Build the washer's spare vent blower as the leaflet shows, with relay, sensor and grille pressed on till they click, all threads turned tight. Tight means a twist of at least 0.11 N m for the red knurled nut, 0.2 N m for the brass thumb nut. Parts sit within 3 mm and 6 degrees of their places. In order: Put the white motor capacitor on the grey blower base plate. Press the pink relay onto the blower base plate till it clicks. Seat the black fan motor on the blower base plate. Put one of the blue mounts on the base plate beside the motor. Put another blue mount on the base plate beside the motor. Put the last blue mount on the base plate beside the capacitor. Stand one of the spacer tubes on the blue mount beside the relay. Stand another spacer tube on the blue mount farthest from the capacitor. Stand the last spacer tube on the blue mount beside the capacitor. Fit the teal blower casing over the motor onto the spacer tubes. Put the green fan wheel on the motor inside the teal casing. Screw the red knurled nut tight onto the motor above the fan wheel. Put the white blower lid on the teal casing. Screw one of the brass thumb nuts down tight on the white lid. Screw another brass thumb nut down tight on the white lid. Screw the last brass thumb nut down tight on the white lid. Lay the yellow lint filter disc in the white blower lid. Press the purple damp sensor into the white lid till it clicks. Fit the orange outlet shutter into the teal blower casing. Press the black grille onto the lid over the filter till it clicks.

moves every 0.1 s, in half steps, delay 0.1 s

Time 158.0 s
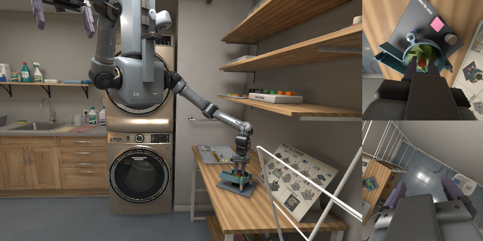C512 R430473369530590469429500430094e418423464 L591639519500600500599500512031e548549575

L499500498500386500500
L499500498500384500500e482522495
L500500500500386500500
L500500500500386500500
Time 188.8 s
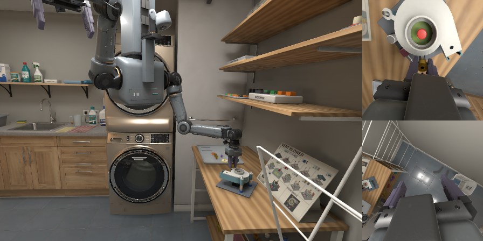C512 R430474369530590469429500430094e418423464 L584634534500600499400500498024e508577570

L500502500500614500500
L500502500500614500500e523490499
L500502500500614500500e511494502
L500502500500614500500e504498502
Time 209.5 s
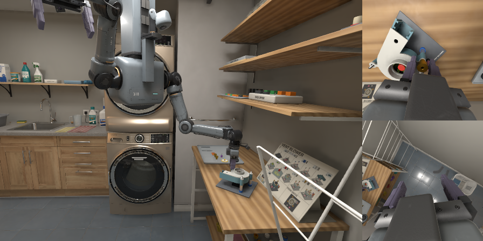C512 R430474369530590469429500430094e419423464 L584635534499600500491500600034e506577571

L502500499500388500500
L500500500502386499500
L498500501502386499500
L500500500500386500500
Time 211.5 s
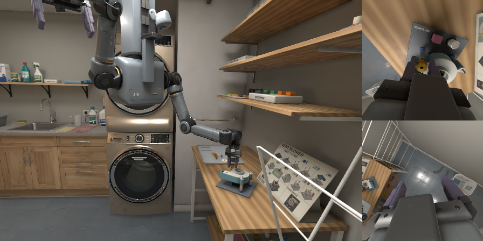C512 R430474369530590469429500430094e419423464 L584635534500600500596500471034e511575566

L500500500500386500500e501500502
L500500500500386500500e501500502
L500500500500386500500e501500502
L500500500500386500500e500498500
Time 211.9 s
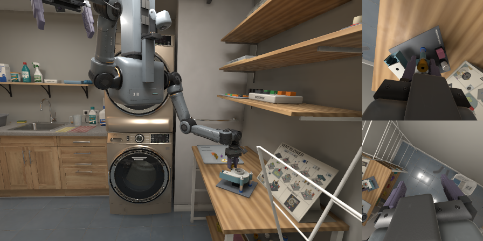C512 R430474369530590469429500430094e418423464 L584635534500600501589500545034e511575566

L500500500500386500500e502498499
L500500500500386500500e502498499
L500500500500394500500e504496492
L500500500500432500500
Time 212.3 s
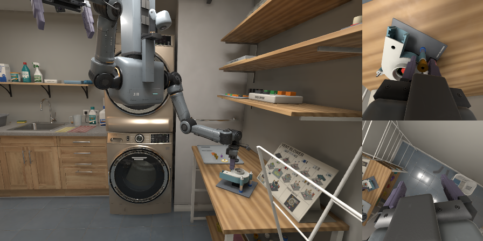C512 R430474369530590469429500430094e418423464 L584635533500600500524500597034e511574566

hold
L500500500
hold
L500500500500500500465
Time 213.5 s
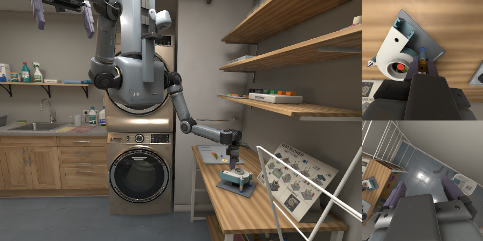C512 R430474369530590469429500430094e419423464 L584635534500600500511500599025e511574565

L500500500500536500500
L500500500500542500500
L500500500500566500500
L500500500500594500500
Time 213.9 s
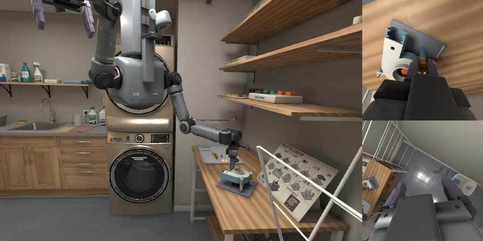C512 R430474369530590469429500430094e419423464 L584635534500600500542500591025e510575567

L500500500500608500500
L500500500500610500500
L499500498500608500500
L499500498500608500500
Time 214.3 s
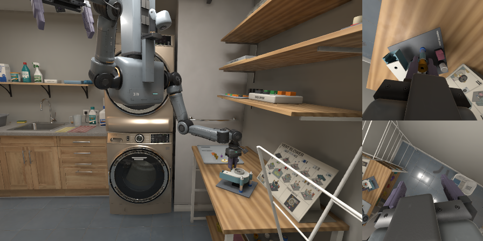C512 R430474369530590469429500430094e419423464 L584635534500600500594500533025e506577571

L499500498500610500500
L499500498500610500500
L499500498500610500500
L499500498500608500500
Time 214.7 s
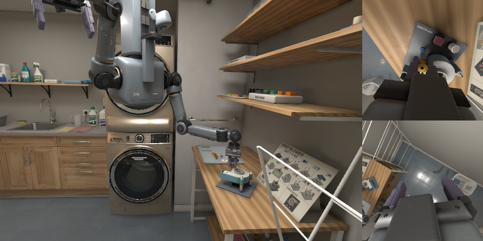C512 R430474369530590469429500430094e419423464 L584635534500600500588500452024e503578573

L499500498500608500500
L499500498500610500500
L499500498500610500500
L499500498500604500500
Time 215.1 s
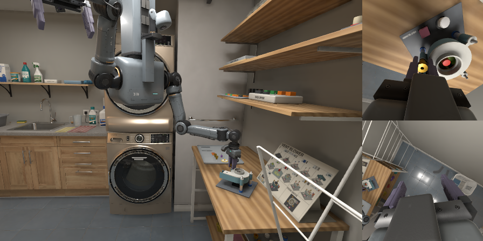C512 R430474369530590469429500430094e419423464 L584635534500600500524500403024e502579573

L499500498500578500500
L499500498500550500500
L499500498499538498500
L499500498500536500500
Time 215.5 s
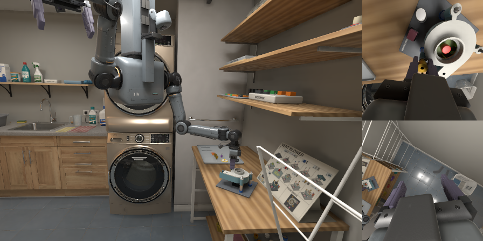C512 R430474369530590469429500430094e419423464 L584635534500600500471500404024e503579573

L499500498500536500500
L499500498500536500500
L499500498500536500500
L499500498500536500500
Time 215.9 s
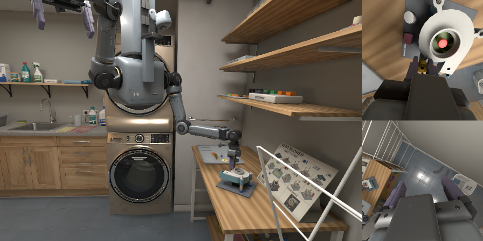C512 R430474369530590469429500430094e419423464 L584635534501600500446500416024e503578573

L499500498500536500500
L499500498500536500500
L499500498500536500500
L499500498500542500500e514496496
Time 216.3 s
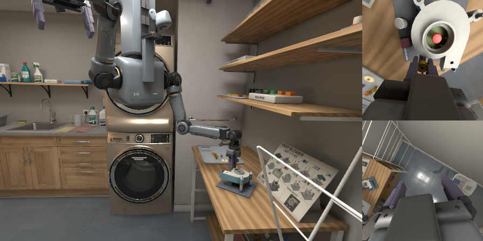C512 R430474369530590469429500430094e419423464 L584635534500600500425500433025e504578573

L499500498500568500500
L499500498500590500500
L500500500500474500500
hold
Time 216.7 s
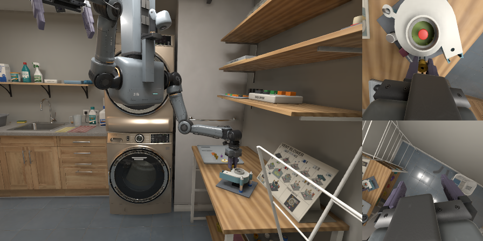C512 R430474369530590469429500430094e418423464 L584635534500600499410500457025e506577572

hold
hold
hold
L499500498500524500500
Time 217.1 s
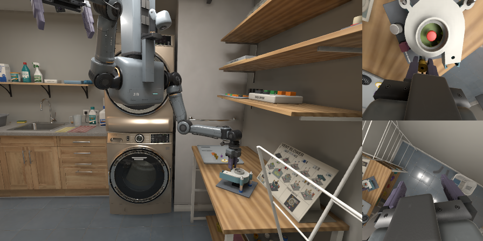C512 R430474369530590469429500430094e418423464 L584635534500600499415500447024e505578572

L499500498500554500500
L499500498500568500500
L500500500500570500500
L500500500500570500500
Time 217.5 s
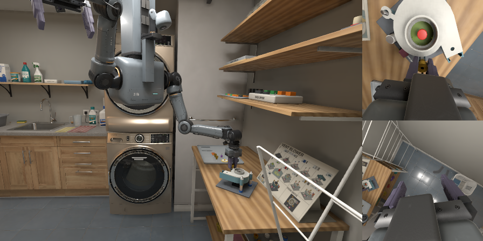C512 R430474369530590469429500430094e418423464 L584635534500600499402500481025e507577572

L500500500500566500500
L500500500500542500500
L500500500500516500500
hold
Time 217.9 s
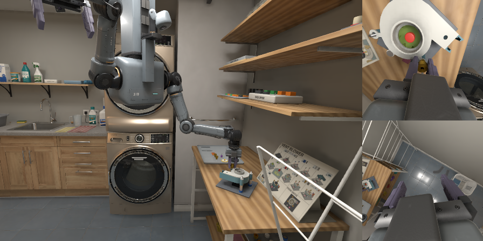C512 R430474369530590469429500430094e418423464 L584635533500600499402500518025e510576571

hold
L500500500500502500510
L500500500500500500508
hold
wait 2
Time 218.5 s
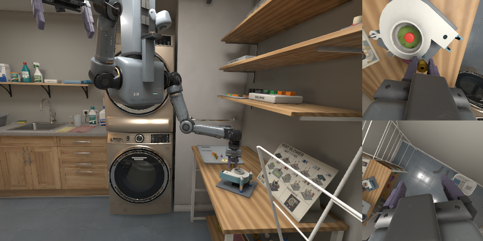C512 R430474369530590469429500430094e418423464 L584635533500600499402500519035e510576571

hold
L500488500
L500468500
L502450506500496493500
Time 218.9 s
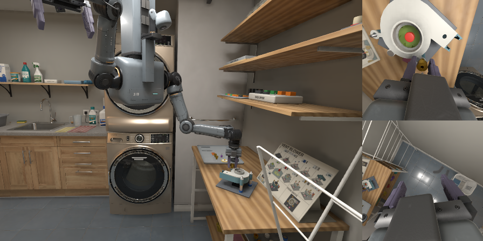C512 R430474369530590469429500430094e418423464 L584633533500600499402500519033e509576570

L503436522500488478500
L501450552497472473500
L498482585492454477500
L493506610490438485500
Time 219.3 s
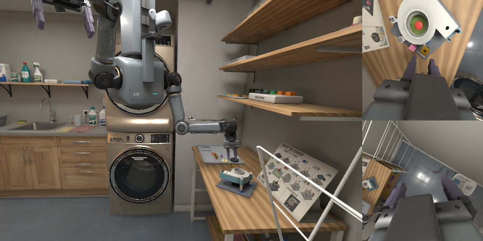C512 R430473369530590469429500430094e418423464 L584622541515599498401515503033e501578570

L490514624488428496500
L489514625486424500500
L488516627486422500500
L489516629486422500500
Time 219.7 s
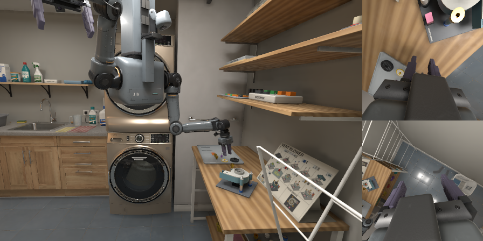C512 R430473369530590469429500430094e418423464 L582625568520598498415516450033e489582580

L490514626484422501500
L487514626484422501500
L488514627487422502500
L489518625488422503500
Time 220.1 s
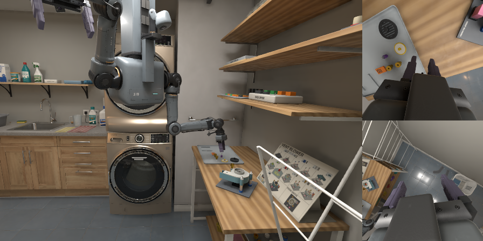C512 R430474369530590469429500430094e418423464 L579628596520598498458507409033e484582578

L491524621488424503500
L489540603490436511500
L488562577496452527500
L489568545498470530500
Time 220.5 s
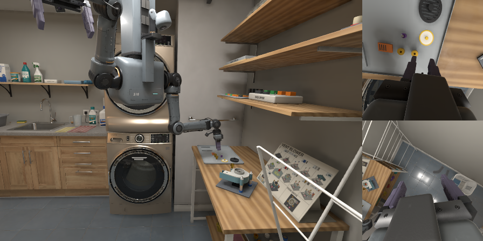C512 R430474369530590469429500430094e418423464 L577636620513599499509498400033e489582581

L493558522502486521500
L496540505501496509500
hold
L502502499500500500500
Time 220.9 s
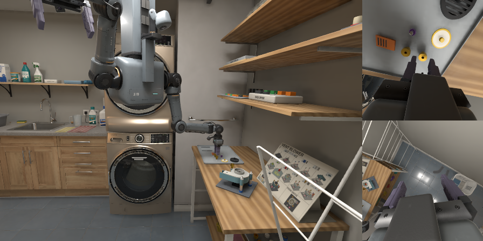C512 R430474369530590469429500430094e418423464 L576647625500600500519500402033e494581592

hold
hold
L500498500500500500504
hold
L500500500
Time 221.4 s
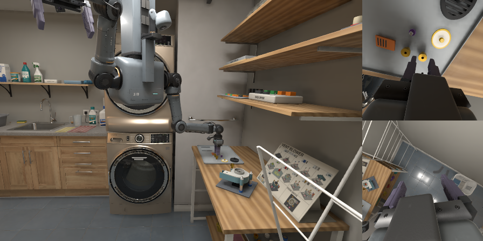C512 R430474369530590469429500430094e418423464 L576647625500600500520500402033e494581592

hold
hold
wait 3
L500512500
L502526499
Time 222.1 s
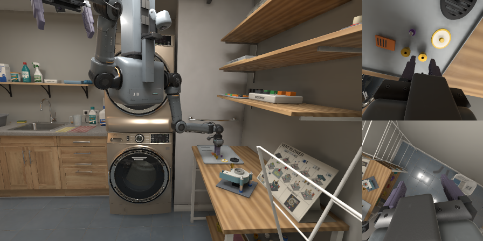C512 R430474369530590469429500430094e418423464 L576647625500600500520500402037e494581592

L500538500
L500542500
L500536500e502496521
L500526500
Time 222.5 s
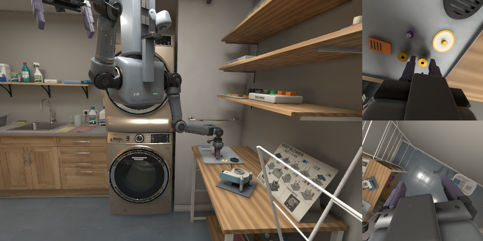C512 R430474369530590469429500430094e418423464 L576654625500600500520500402037e494580594

hold
L499504498
hold
hold
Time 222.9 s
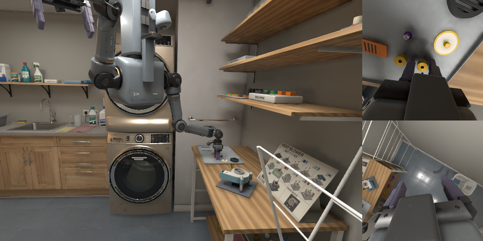C512 R430474369530590469429500430094e419423464 L576658625500600500520500402037e494580596

L500500500500500500463
hold
hold
hold
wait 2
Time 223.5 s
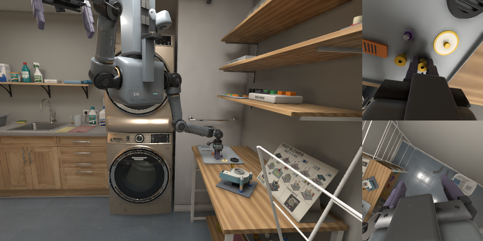C512 R430474369530590469429500430094e419423464 L576658625500600500520500402025e494580596

L500496500
L500478500
L501458494
L504444469500494500500
